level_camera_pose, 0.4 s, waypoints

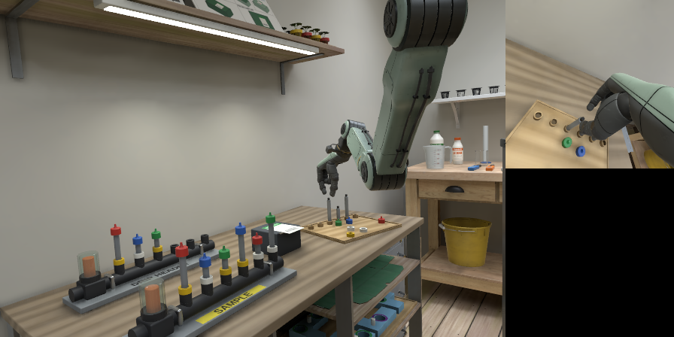R 276 239 1390, -2 100 4, -42 -4 90, 15, tips 20 32 149, 20 80 150, 8 53 90, -13 49 80. Base. Camera 378, -1 10 100, 100 6 0
R569560598498600504458496590015t500500500i500500500m500500500r500500500 B500500500

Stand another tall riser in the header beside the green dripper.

R569562598498600504457496590013t500502500i500498500m500499500
